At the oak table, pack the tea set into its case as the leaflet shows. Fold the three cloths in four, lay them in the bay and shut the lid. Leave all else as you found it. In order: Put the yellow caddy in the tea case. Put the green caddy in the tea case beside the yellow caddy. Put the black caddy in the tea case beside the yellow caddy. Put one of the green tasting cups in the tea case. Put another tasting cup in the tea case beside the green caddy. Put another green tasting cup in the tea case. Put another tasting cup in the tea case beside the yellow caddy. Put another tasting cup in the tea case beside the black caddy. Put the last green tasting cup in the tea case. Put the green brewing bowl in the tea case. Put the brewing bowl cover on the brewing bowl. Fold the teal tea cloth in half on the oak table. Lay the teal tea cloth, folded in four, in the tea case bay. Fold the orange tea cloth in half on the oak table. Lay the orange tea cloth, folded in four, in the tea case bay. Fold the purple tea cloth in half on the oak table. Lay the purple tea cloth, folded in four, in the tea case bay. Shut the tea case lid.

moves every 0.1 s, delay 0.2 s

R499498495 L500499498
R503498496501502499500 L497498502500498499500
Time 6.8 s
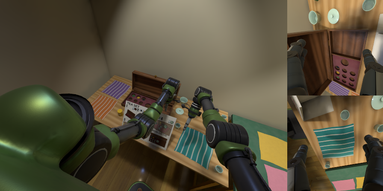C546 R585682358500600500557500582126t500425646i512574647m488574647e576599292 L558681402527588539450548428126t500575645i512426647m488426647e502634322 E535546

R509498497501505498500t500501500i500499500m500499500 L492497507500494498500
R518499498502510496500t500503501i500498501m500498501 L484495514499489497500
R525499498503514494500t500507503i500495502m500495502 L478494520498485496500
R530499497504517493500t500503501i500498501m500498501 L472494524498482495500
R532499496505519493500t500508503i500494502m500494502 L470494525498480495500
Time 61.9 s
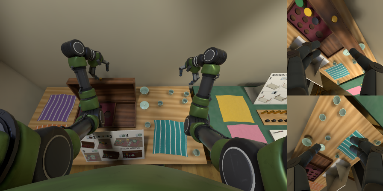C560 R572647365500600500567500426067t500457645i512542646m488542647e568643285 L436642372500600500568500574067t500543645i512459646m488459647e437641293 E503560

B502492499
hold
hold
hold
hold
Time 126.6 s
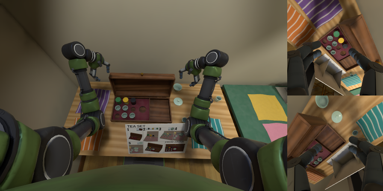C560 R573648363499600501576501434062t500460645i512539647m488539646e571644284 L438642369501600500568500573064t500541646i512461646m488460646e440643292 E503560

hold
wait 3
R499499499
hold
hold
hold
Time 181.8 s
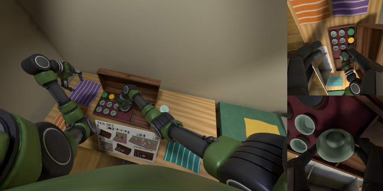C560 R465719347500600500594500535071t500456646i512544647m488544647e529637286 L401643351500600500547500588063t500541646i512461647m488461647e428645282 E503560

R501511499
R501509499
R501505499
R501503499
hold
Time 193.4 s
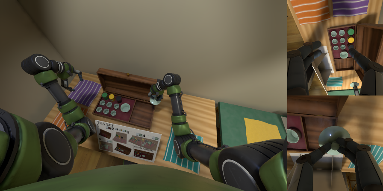C560 R523680348501600500600499492010t500483645i512511646m488511646e557652265 L400643351500600500547500588063t500541646i512461647m488461647e427645282 E503560

R441499501500490501500
R441508500500487500500
R441512500500485500500
R442514500500485501500
R443516500500485501500
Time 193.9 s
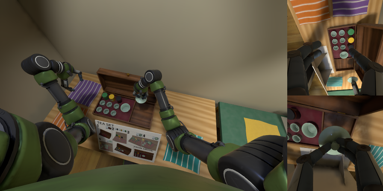C560 R497678348501600500600499505010t500483645i512511646m488511646e548649273 L400643351500600500547500588063t500541646i512461647m488461647e427645282 E503560

R447522500501485501500
R452530499501486501500
R462541497500488501500
R471548496500491501500
R482547496500494501500m500492497
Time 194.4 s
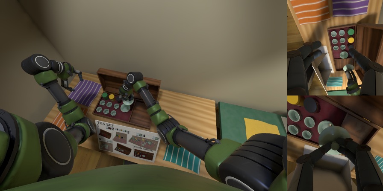C560 R473689349501600500596499528010t500483645i512511646m488511646e537643280 L401643351500600500547500588063t500541646i512461647m488461647e428645282 E503560

R488540496501496501500
R494529498
R497520498
R499511498
hold
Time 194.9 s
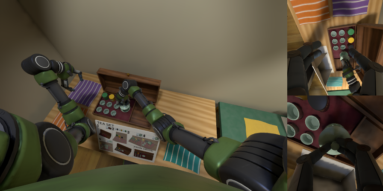C560 R465707348500600500594500535010t500483645i512511646m488511646e531640283 L401643351500600500547500588063t500541646i512461647m488461647e428645281 E503560

hold
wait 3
R501501499
R502503499
R502507499
R502509500
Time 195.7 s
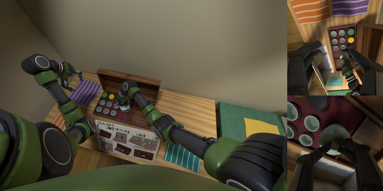C560 R465709347500600500594500535010t500483645i512511646m488511646e531640283 L401643351500600500547500588063t500541646i512461647m488461647e428645282 E503560

R502511499
R502511499
R501511499
R501511499
R501509499
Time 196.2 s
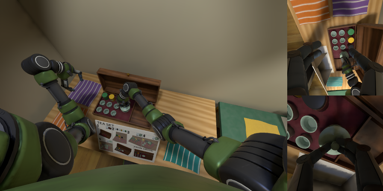C560 R466713347500600500594500535010t500483645i512511646m488511646e531639284 L401643351500600500547500588063t500541646i512461647m488461647e428645282 E503560

R501508499
R501505499
R501503499
hold
R501500499
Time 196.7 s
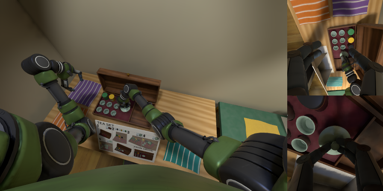C560 R465718348500600500594500535010t500483645i512511646m488511646e530638285 L401643351500600500547500588063t500541646i512461647m488461647e428645282 E503560

hold
hold
R501500498
R501501498
hold
R501502499
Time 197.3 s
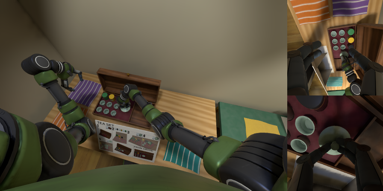C560 R465718348500600500594500535010t500483645i512510646m488511646e530638286 L401643351500600500547500588063t500541646i512461647m488461647e428645282 E503560

hold
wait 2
R501500498t500504499i500497499m500496499
Rt500501500i500499500m500499500
Rt500498500i500502500m500502500
R501500499t500497500i500503500m500503500
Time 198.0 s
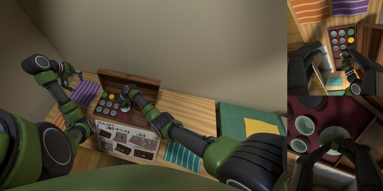C560 R465719348500600500594500535010t500483645i512510646m488510646e530638286 L401643351500600500547500588063t500541646i512461647m488461647e428645282 E503560

Rt500496500i500505500m500505500
Rt500493499i500511500m500511500
R501499499t500495500i500513501m500513501
Rt500498500
Ri500504500m500504500
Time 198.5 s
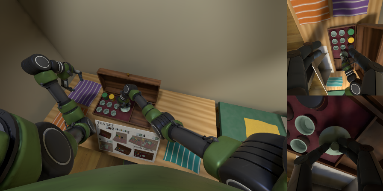C560 R465719348500600500594500535023t500477645i512517646m488517646e530638286 L401643351500600500547500588063t500541646i512461647m488461647e428645282 E503560

Rt500499500i500502500m500502500
Ri500501500
R501496499t500497500i500502500m500502500
R501488499t500498500
R502477499t500497500i500504500m500504500
R503462499
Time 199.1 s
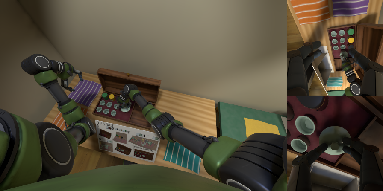C560 R465718348500600500594500535034t500474645i512525646m488525646e530638285 L401643351500600500547500588063t500541646i512461647m488461647e428645282 E503560

R505450499500501500500t500496500i500504500m500504500
R509443500500503500500i500503500m500503500
R515443501499505500500t500496500i500504500m500504500
R521444502499506500500t500497500
R526448503499507500500t500497500i500503500m500503500
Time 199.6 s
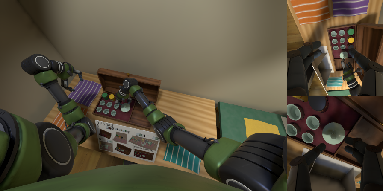C560 R467699348500600501594500533043t500469646i512529646m488530646e533641282 L401643351500600500547500588063t500541646i512461647m488461647e428645282 E503560

R535455502500509499500
R544463502500511499500
R552471501500512499500
R555476501500512500500
R556478501500512500500
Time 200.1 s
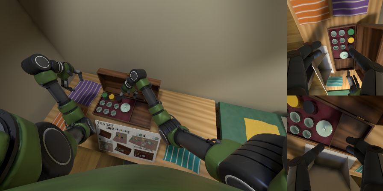C560 R481679349500600500598500520049t500466645i512533646m488533646e539644280 L401643351500600500547500588063t500541646i512461647m488461647e428645282 E503560

R556479501499513500500
R556480501499513499500
R556482502500512499500
R557486504500511499500
R559490505500510500500
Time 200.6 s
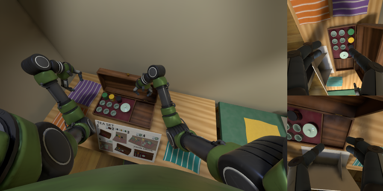C560 R506670350500600500600500501050t500466645i512533646m488533646e548648276 L400643351500600500547500588063t500541646i512461647m488461647e427645282 E503560

R560494506500510500500
R559495507500509500500
R559496508500509499500
R559496508500509499500
R559497508500509499500
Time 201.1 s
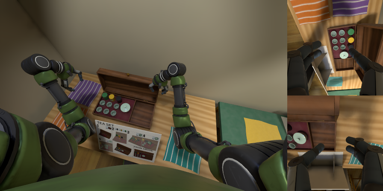C560 R531666354499600500599501486050t500466645i512533646m488533646e556649274 L400643351500600500547500588063t500541646i512461647m488461647e427645282 E503560

R558497507500508499500
R551497506500507500500
R542497505500506500500
R530498504500505499500
R521499502500503499500
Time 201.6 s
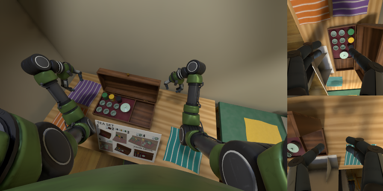C560 R555665357499600500596501474050t500466645i512533646m488533646e564648276 L400643351500600500547500588063t500541646i512461647m488461647e427645282 E503560

R511499500
hold
R501499499
hold
hold
B498499500
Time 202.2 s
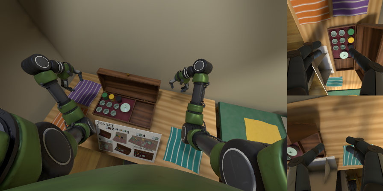C560 R563664359500600500595500470050t500466645i512533646m488533646e567648277 L400643351500600500547500588063t500541646i512461647m488461647e427645282 E503560

B490495500
B479489499
B468483499
B460478499
B452473498
B446470498
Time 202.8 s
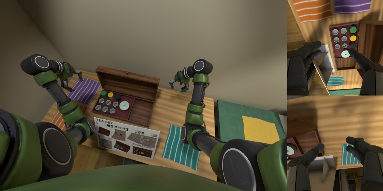C560 R563665357501600499595499470050t500466645i512533646m488533646e568648274 L401644349500600499547501588063t500541646i512461647m488461647e429645278 E503560

B442469498
B442469498
B443469498
B446471498
B451474498
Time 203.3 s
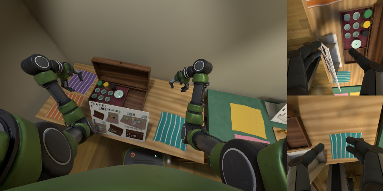C560 R562664359500600500595500470050t500466645i512533646m488533646e566648277 L400643351499600500547500588063t500541646i512461647m488461647e427645282 E503560

B458477499
B467482499
B477487499
B488493499
B495494500
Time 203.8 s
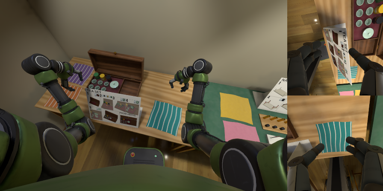C560 R562664360500600500595500470050t500466645i512533646m488533646e566648279 L400643352499600500547500588063t500541646i512461647m488461647e426645284 E503560

B494487501
B489472501
B483458501
B479450501
B478448501
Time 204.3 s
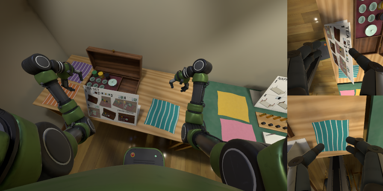C560 R564665358501600499595499470050t500466645i512533646m488533646e570647275 L402645351500600499547501588063t500541646i512461647m488461647e431645279 E503560

B479451501
B483459501
B489473501
B496489501
hold
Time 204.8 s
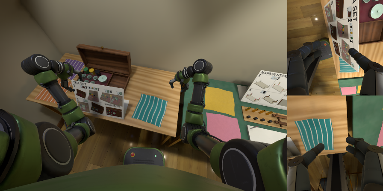C560 R561664359499600500595501470050t500466645i512533646m488533646e563648279 L399642352499600500547500589063t500541646i512461647m488461647e424645283 E503560

hold
hold
hold
hold
hold
